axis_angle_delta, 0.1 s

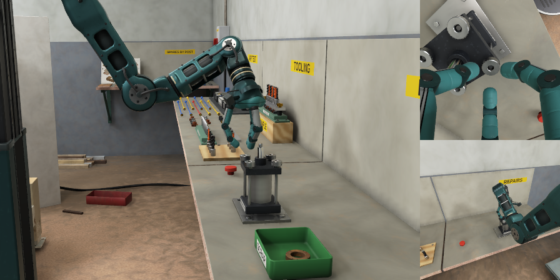R 511 -89 179, 0 0 -100, -32 95 0, 30, tips 0 -23 152, 20 12 152, -20 12 152. Base. Camera 192 -1298 433, 18 96 -20, 98 -18 -1

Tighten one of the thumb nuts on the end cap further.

position: 0.0 0.3 -2.7; rotation: 0.00 0.00 -1.00 5.0; gripper: 3.0; thumb: 0.0 0.0 0.0; index: 0.0 0.0 0.0; middle: 0.0 0.0 0.0
base: 0.0 0.0 0.0
